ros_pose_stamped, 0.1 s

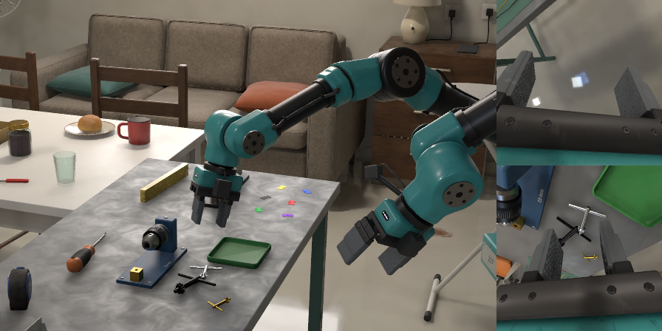R 825 -39 104, 22 17 -96, -94 -24 -25, 45. L 576 376 210, 57 -21 -80, -77 -47 -42, 94. Camera 859 1574 789, -7 -94 -33, -100 7 2
right_pose: {position: {x: 0.8252, y: -0.0387, z: 0.1043}, orientation: {x: -0.787, y: 0.602, z: -0.035, w: 0.134}}
right_gripper: {position: 0.0446}
left_pose: {position: {x: 0.5758, y: 0.3764, z: 0.2104}, orientation: {x: -0.799, y: 0.510, z: -0.313, w: 0.066}}
left_gripper: {position: 0.0940}

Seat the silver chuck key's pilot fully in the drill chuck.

right_pose: {position: {x: 0.8284, y: -0.0332, z: 0.0973}, orientation: {x: -0.749, y: 0.648, z: 0.012, w: 0.142}}
left_pose: {position: {x: 0.5757, y: 0.3764, z: 0.2106}, orientation: {x: -0.799, y: 0.510, z: -0.313, w: 0.066}}
